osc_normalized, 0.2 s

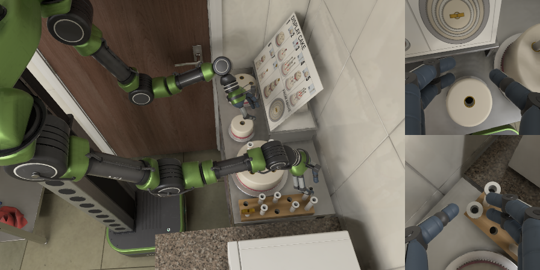R 805 -203 167, 45 -44 -78, -70 -72 0, 34, tips 0 -26 146, 12 25 146, -12 25 147. L 654 138 169, 60 -16 -78, -26 -96 0, 43, tips 0 31 145, 12 -29 147, -12 -30 147. Base. Camera 463 -544 1164, -3 51 -86, 99 -7 -8

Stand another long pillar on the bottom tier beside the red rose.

[-0.005, 0.005, -0.102, 0.000, 0.000, 0.000, 0.45, 0.000, 0.000, 0.000, 0.000, 0.000, 0.000, 0.000, 0.000, 0.000, 0.000, 0.000, 0.000, 0.000, 0.000, 0.000, 0.31, 0.000, 0.000, 0.000, 0.000, 0.000, 0.000, 0.000, 0.000, 0.000, 0.000, 0.000, 0.000]
